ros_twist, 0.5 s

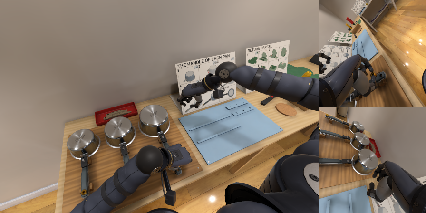R 474 -324 954, 0 0 -100, 65 76 1, 7, tips 17 31 107, 18 63 108, 7 44 74, -10 40 66, -22 39 59. L 284 -182 855, 14 -6 -99, 2 100 -6, 5, tips 17 -32 107, 18 -59 109, 7 -45 63, -10 -43 56, -22 -42 51. Base. Head -23 46. Camera 124 -33 1403, 64 -27 -72, -39 -92 0

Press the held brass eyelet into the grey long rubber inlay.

right_twist: {linear: {x: 0.001, y: 0.000, z: 0.001}, angular: {x: 0.00, y: 0.00, z: 0.00}}
right_gripper: {position: 0.007}
right_thumb: {thumb_x: 0.000, thumb_y: 0.000, thumb_z: 0.000}
right_index: {index_x: 0.000, index_y: 0.000, index_z: 0.000}
right_middle: {middle_x: 0.000, middle_y: 0.000, middle_z: 0.000}
right_ring: {ring_x: 0.000, ring_y: 0.000, ring_z: 0.000}
right_little: {little_x: 0.000, little_y: 0.000, little_z: 0.000}
left_twist: {linear: {x: -0.002, y: -0.007, z: -0.016}, angular: {x: 0.00, y: 0.00, z: 0.00}}
left_gripper: {position: 0.000}
left_thumb: {thumb_x: 0.000, thumb_y: 0.004, thumb_z: 0.002}
left_index: {index_x: 0.000, index_y: -0.004, index_z: 0.002}
left_middle: {middle_x: 0.000, middle_y: 0.000, middle_z: 0.000}
left_ring: {ring_x: 0.000, ring_y: 0.000, ring_z: 0.000}
left_little: {little_x: 0.000, little_y: 0.000, little_z: 0.000}
cmd_vel: {linear: {x: 0.000, y: 0.000}, angular: {z: 0.000}}
head: {pan: 0.00, tilt: 0.00}
